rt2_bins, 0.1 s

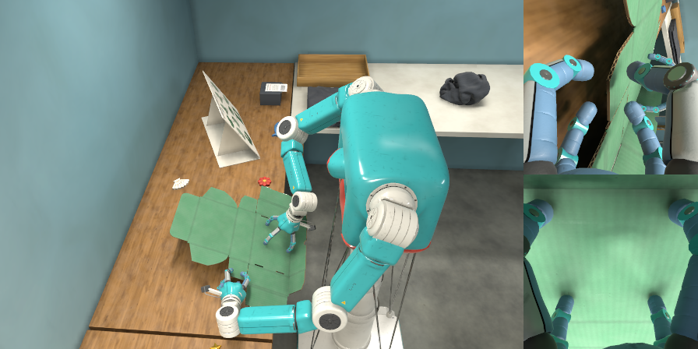R 324 -58 839, 43 0 -90, 64 70 31, 115, tips 0 -64 122, 64 0 123, 0 64 123, -64 0 123. L 455 164 888, 8 -93 -36, 39 -30 87, 42, tips 0 27 123, 28 0 123, 0 -28 123, -27 0 123. Base. Camera 249 984 2102, 9 -74 -67, -100 -8 -4

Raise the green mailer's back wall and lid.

0 128 128 128 128 128 128 23 128 128 128 128 128 128 128 128 128 128 128 128 127 123 127 128 127 126 188 128 127 128 128 128 128 128 128 128 129 128 128 128 128 128
